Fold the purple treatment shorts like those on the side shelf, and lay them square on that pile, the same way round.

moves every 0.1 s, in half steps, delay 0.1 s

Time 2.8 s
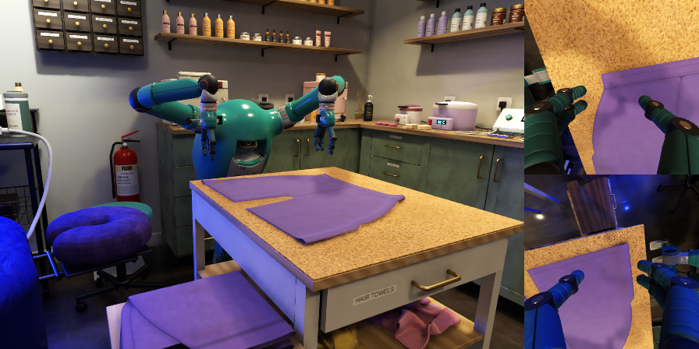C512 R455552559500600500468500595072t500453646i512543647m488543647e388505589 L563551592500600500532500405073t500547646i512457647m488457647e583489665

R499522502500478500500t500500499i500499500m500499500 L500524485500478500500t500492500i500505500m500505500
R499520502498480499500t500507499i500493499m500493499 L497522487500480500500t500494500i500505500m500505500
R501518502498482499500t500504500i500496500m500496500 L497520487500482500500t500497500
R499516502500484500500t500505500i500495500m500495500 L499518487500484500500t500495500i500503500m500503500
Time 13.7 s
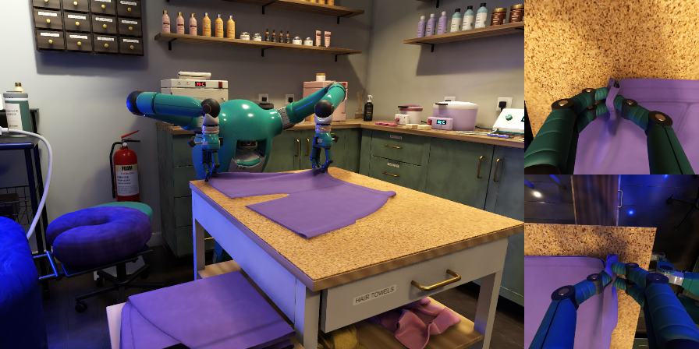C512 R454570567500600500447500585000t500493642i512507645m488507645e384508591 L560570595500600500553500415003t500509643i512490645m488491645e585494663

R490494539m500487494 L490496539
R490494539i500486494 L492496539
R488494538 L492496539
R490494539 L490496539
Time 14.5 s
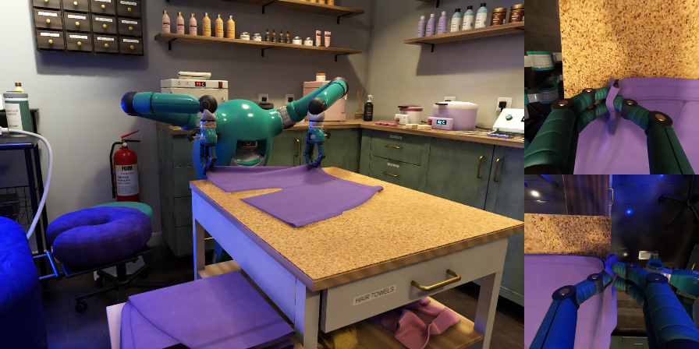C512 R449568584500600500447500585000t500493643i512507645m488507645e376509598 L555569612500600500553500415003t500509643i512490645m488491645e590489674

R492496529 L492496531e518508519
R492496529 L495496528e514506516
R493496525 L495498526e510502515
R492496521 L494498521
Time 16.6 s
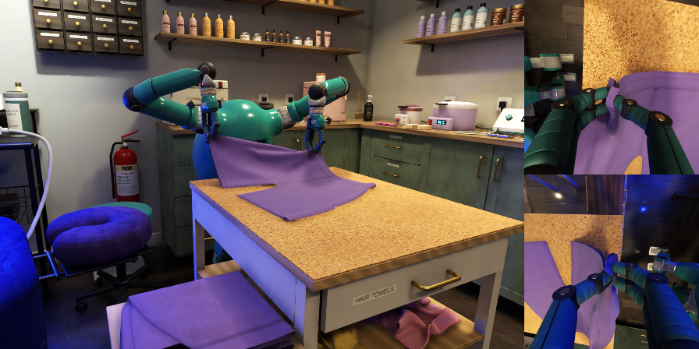C512 R455534579509599487448516584000t500493643i512507645m488507645e381504595 L557553613500600500553500415003t500509643i512490645m488491645e592488678

R532438449489500495500 L515472473
R535442445489500495500 L515474473
R536446441489500493500 L518476472
R539452440489500493500e540476484 L518478470
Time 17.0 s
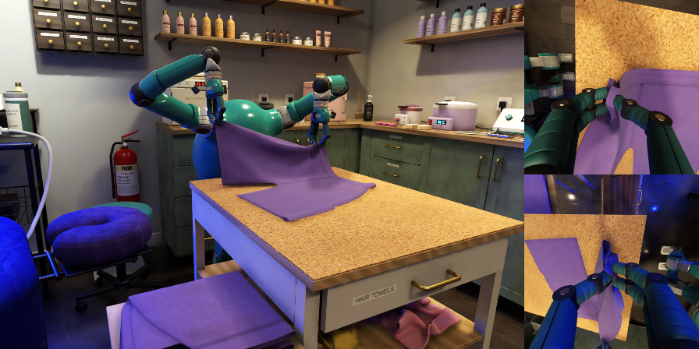C512 R462523569513597480449523582000t500493643i512508645m488507645e388500591 L560548608500600500553500415002t500509643i512490645m488491645e590488676

R539458438489500495500 L518480470
R539466438487500494500 L518484470
R539472438489500493500 L519488468
R537478439489500493500 L518490470
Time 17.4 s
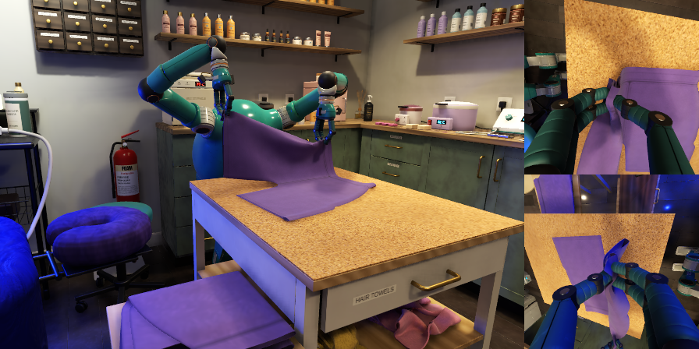C512 R472514553518595473450533580000t500493643i512508645m488507645e399495587 L564543600500600501553501415002t500509643i512490645m488491645e587489671

R536484443489500495500 L518492472
R533488447491502496500 L515494475
R530492450493502496500 L514498477
R526496457493500496500 L514498479
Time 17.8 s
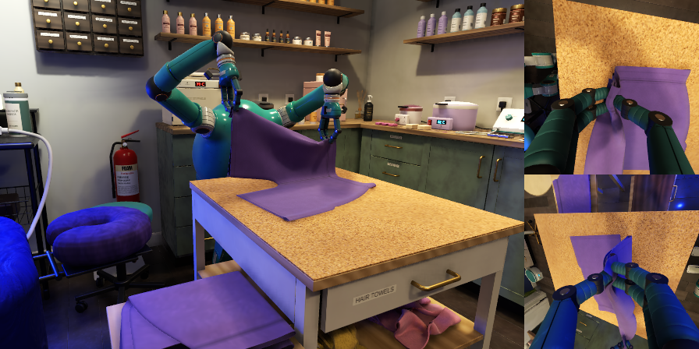C512 R480511541521592467452539578000t500493643i512508645m488507645e407494584 L568542594500600500553500415002t500509643i512490645m488491645e585490667

R522498464493500496500 L511500482
R512498478 L504500491
R504500493
L500498500
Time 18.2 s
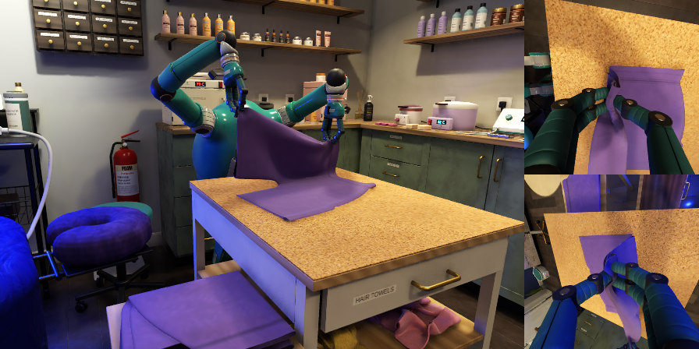C512 R483511536522591464452542577000t500493643i512508645m488507645e410494583 L569542592500600500553500415002t500509643i512490645m488491645e584491665

hold
L500500500
hold
hold
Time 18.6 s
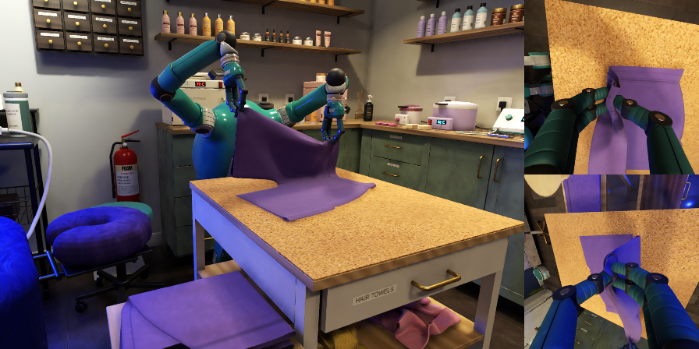C512 R483511536522591464452542577000t500493643i512508645m488507645e410494583 L569542592500600500553500415002t500509643i512490645m488491645e584491665

hold
hold
R497498503 L498500501 B501500501
R494498507e490496506 L495500503 B502499502
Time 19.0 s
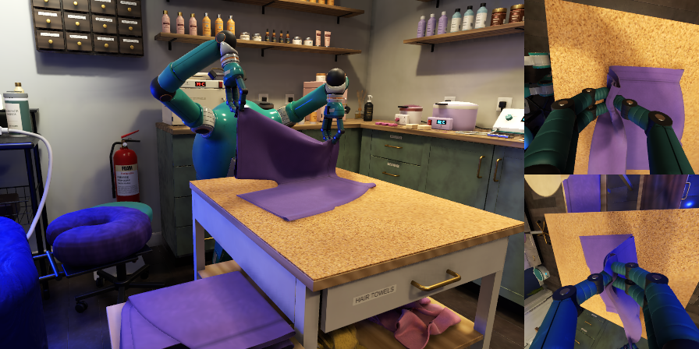C512 R483511537522591464452542577000t500493643i512508645m488507645e410494582 L569542592500600500553500415002t500509643i512490645m488491645e584491665

R492500508e486498507 L495500503500502500500 B504498503
R487500509500502500500e486498507 L493500504 B505497504
R484500512 L490500506500502500500 B507497506
R481500516500504500500 L487500509500504500500 B508496507
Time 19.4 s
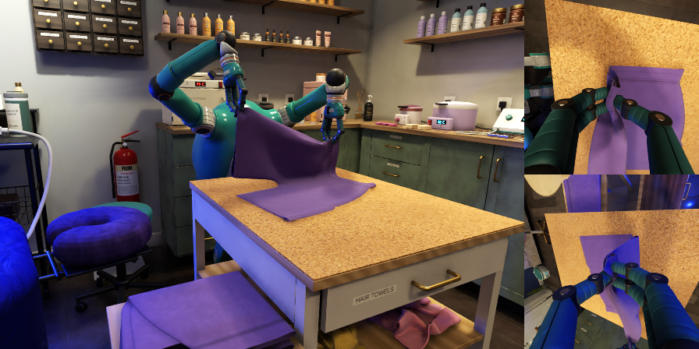C512 R483511537522591464452542577000t500493643i512508645m488507645e409494581 L569542592500600500553500415002t500509643i512490645m488491645e584490665

R481500518 L485500509e498490506 B509496508
R476500521501504498500 L483500508500504500500 B510495509
R473500524501504498500 L482500512 B511495510
R473500524502504501500 L482500512500504500500 B512495510
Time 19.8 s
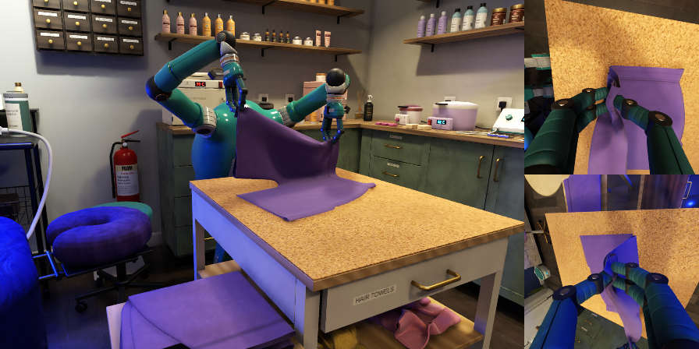C512 R483511537523590464452543577000t500493643i512508645m488507645e407495577 L569542592500600500553500415002t500509643i512490645m488491645e586489664

R472498528502504501500 L480500513500504500500 B513494511
R470500527500504500500 L478500513500506500500 B513494512
R468500529500506500500 L476500514 B514493512
R467498531500506500500 L477500517500504500500 B515493513
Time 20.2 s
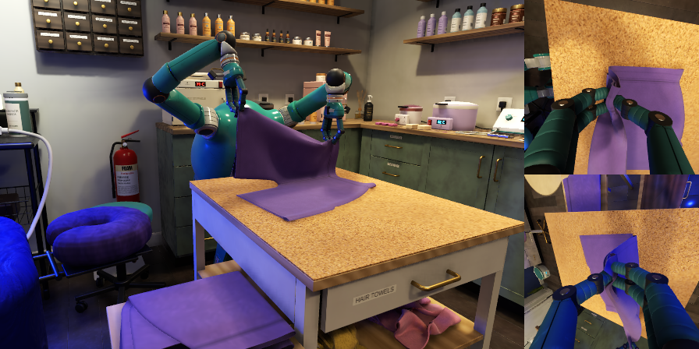C512 R483511537523590464452543577000t500493643i512508645m488507645e406496570 L569542592501600500553500415002t500509643i512490645m488491645e589487664

R467500531500506500500 L477500515502506501500 B515493513
R465502530 L476500514502506501500 B515493513
R467500533502504501500 L475500516500506500500 B515493513
R465498532502506501500 L475498516500506500500 B515493514
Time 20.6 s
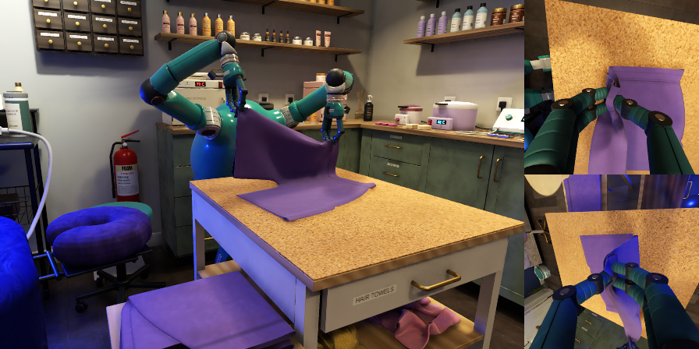C512 R483511537523590464452543577000t500493643i512508645m488507645e406498564 L569542592500600500553500415002t500509643i512490645m488491645e591487663

R467498531500506500500 L477500515500506500500 B515493513
R468500529500506500500 L477500515 B514493512
R470500529 L477500515500504500500 B514494512
R470500529502504501500 L479500515500506500500 B513494512
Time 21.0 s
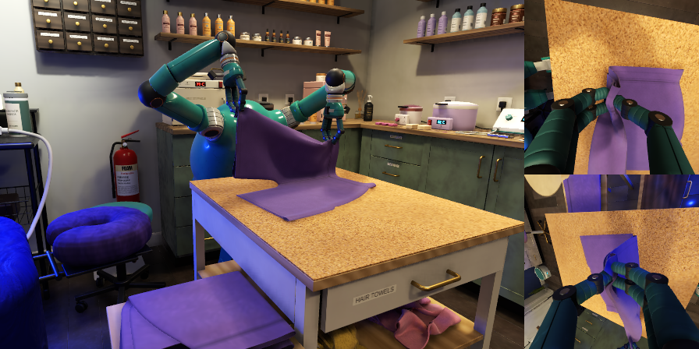C512 R483511537523590464452543577000t500493643i512508645m488507645e407499557 L569542592501600500553500415002t500509643i512490645m488491645e594486662

R472500526502504501500 L482500512 B512494511
R475500524500504500500 L480500511502504501500e495490505 B512494510
R475500522500504500500 L480500511 B511495509
R478498519500504500500 L485500509500504500500 B509496509
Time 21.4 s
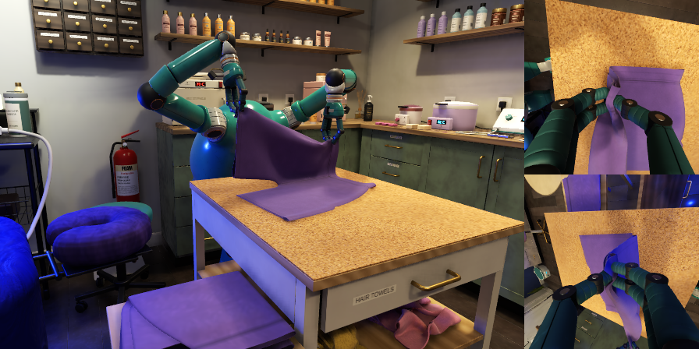C512 R483511537523590464452543577000t500493643i512508645m488507645e409501550 L569542592501600501553500415002t500509643i512490645m488491645e595484661

R481498518 L489500510 B508496508
R483500516500502500500 L489498510500502500500 B507497506
R487500511 L490500506500502500500 B506497505
R490498508502502501500 L493500504 B505498504
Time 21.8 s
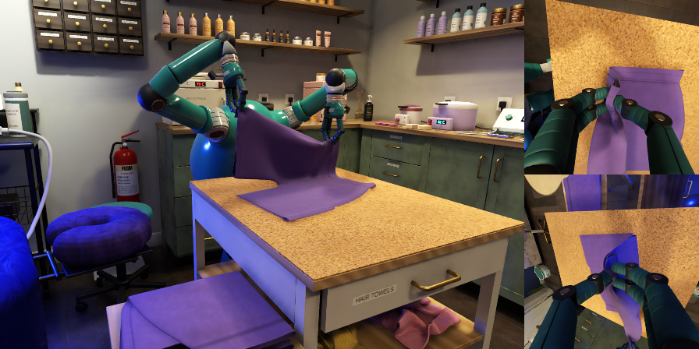C512 R483511537523590464452543577000t500493643i512508645m488507645e410502546 L569542592501600500553500415002t500509643i512490645m488491645e597483661

R492498506 L495500503 B504498503
R497500505
hold
hold
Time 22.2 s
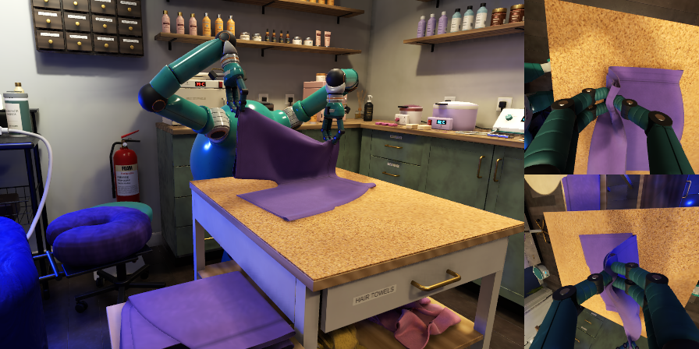C512 R483511537523591465452542577000t500493643i512508645m488507645e411502545 L569542592501600500553500415002t500509643i512490645m488491645e597483661

hold
L500500500
hold
hold
hold
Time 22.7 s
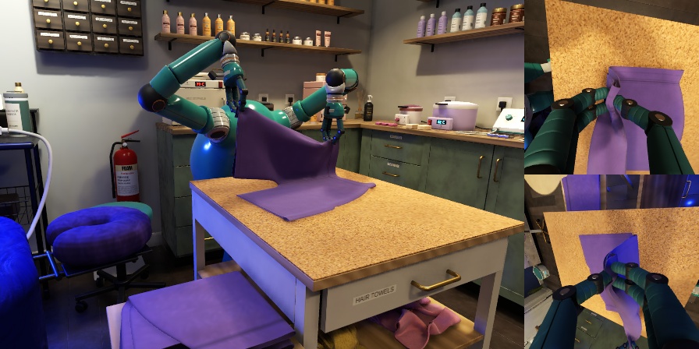C512 R483511537523591465452542577000t500493643i512508645m488507645e411502545 L569542592501600500553500415002t500509643i512490645m488491645e597483661

hold
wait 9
R507502487501500502500 L503500495
R515504475503500503500 L509500488501500502500e505514489
R519508468505500503500 L510500484e507522483
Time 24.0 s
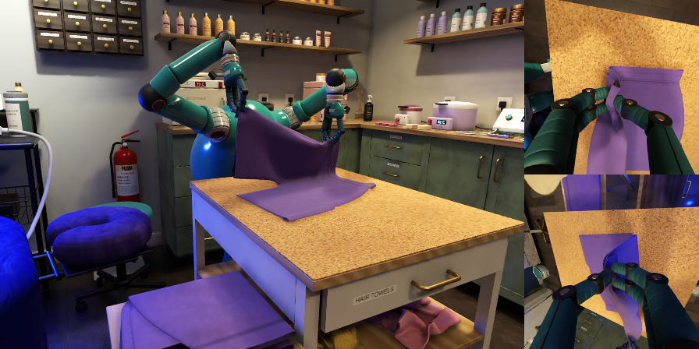C512 R484511536522591465452541577000t500493643i512508645m488507645e412502545 L570542592501600500553500415002t500509643i512490645m488491645e597483661

R520510464505500503500 L513502483503500503500e505520483
R520512462505500503500 L511504482
R523514461505500503500 L511504480504500501500
R525516459507500504500 L514506479504500501500
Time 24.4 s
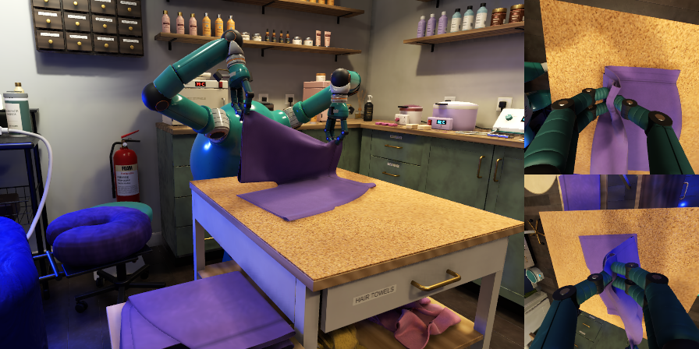C512 R489513527519593470450536579000t500493643i512508645m488507645e416501542 L572542587498600502553503415002t500509643i512490645m488491645e597488656

R526520457507500504500 L514506477503500503500
R526522455507500506500 L514508477503500503500
R524524455507502506500 L514508477
R526528455509500504500 L514510477504500501500
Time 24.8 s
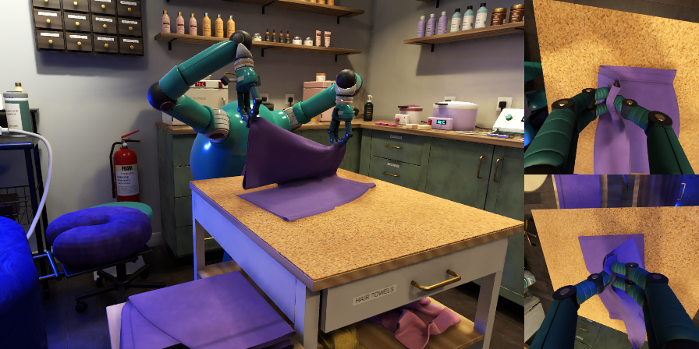C512 R494518518515596475449529581000t500493643i512508645m488507645e423501539 L575544583496600505553507415002t500509643i512490645m488491645e596490651

R527532453509500504500i500485493 L517512475504500501500
R524534455509500506500 L515516475503500503500
R526536455509500506500 L515516475505500503500
R526536455509500504500 L514516477
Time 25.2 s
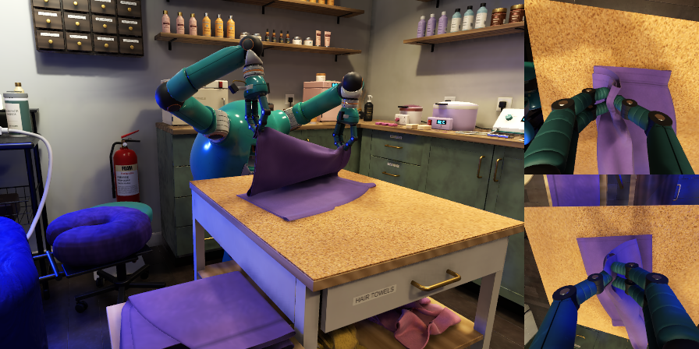C512 R499524510511598482448522583000t500493643i512508645m488507645e428501537 L578546578495600508553509416002t500509643i512489645m488491645e595493647

R524538457509500504500 L514518477504500501500e484508475
R523542459509500506500 L516520477505500503500m500514494e482510473
R523544461509500506500 L514520477
R523546461509500506500 L514524479503500503500
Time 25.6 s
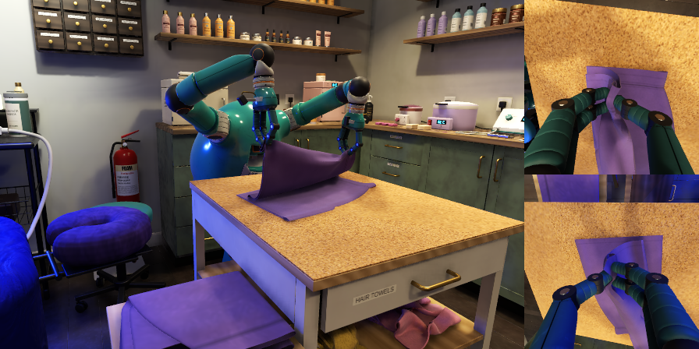C512 R505534499506599490447512584000t500493643i512508645m488507645e439503533 L582551572492599512553515416002t500509643i512489645m488491645e591496639

R520546462509500504500 L514524479504500501500i500515494
R520546464509500504500 L513524481506500502500
R519546468507500506500 L511524482505500503500
R518548470507500506500 L511526482503500503500
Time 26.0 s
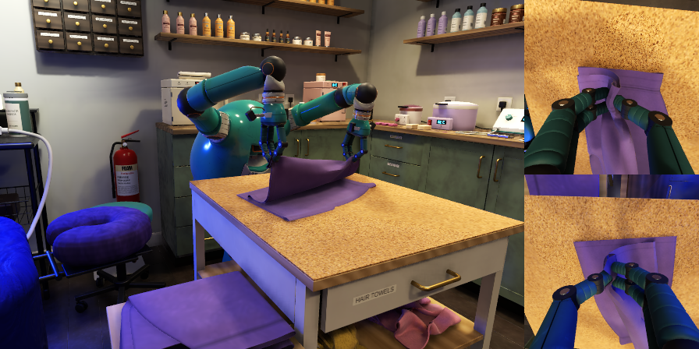C512 R510544492502600498447503585000t500493643i512508645m488507645e449507531 L585556568490598516552518417002t500509643i512489645m488491645e588502633

R516550471509502506500 L510524484504500501500
R513548473507502504500 L510524486504500501500
R513548474507500504500 L508526486504500501500
R512546478507500504500 L507524487504500501500
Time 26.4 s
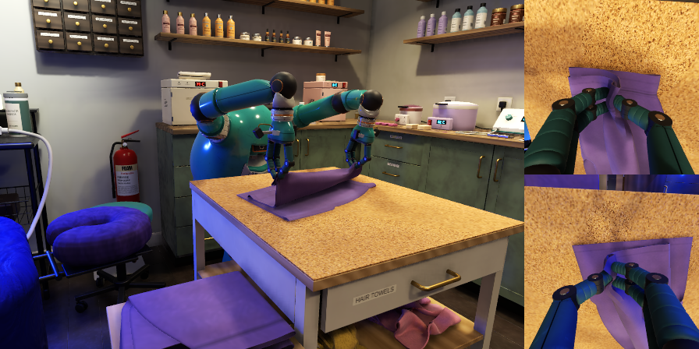C512 R513555486498600504447496585000t500493643i512508645m488507645e459511530 L587562565488598518552522417002t500509643i512489645m488491645e584508627

R511546482507500506500 L507524489
R508544484505500505500 L506522491501500502500
R508540486505500503500 L506520493503500503500
R506536487505500503500 L505520495
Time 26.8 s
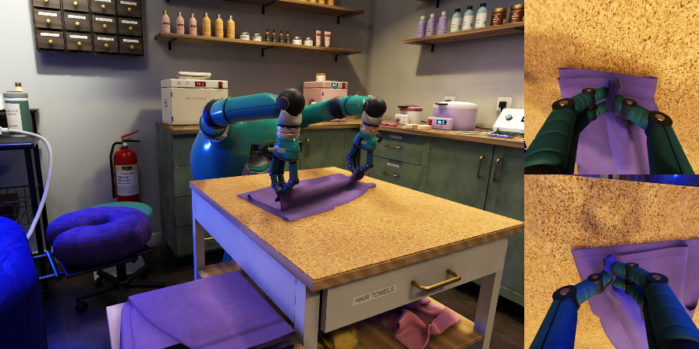C512 R516565482494599509448489584000t500493643i512508645m488507645e468516530 L588567563487597520551524418002t500509643i512489645m488491645e580513623

R504530491503500503500 L503516495
R503518495 L501510498
L500504500
R498500499500500500500
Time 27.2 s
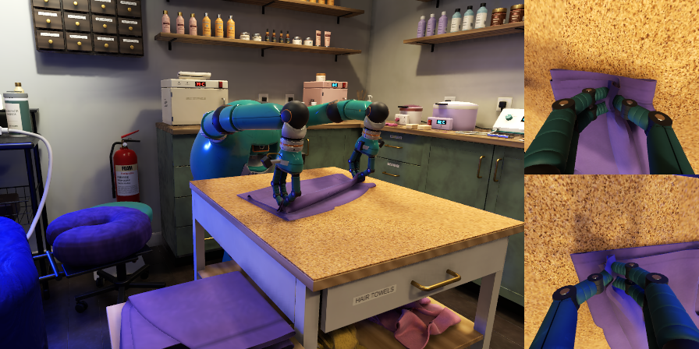C512 R517570480493599512448486584000t500493643i512508645m488507645e473519531 L589569562487597521551525418002t500509643i512489645m488491645e579515622

L500500500502500501500
hold
hold
R500500500
